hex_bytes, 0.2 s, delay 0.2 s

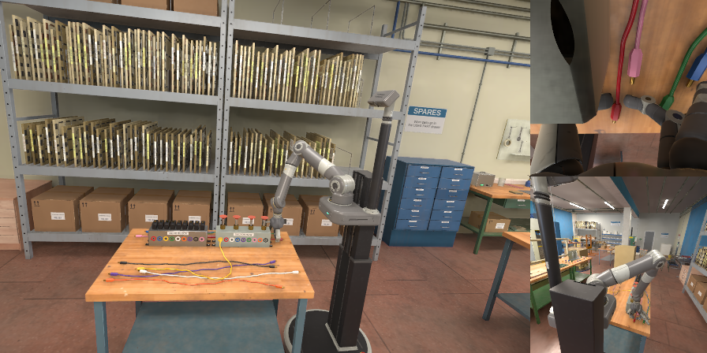R 153 918 1881, 5 100 5, -12 -4 99, 15, tips 0 -21 158, 30 124 157, 0 18 160, -30 125 157. Base. Camera 925, 2 24 97, 100 -8 0

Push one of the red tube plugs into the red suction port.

800800800800800800F6F80081F8008008008008007DE7FF800800800800800800
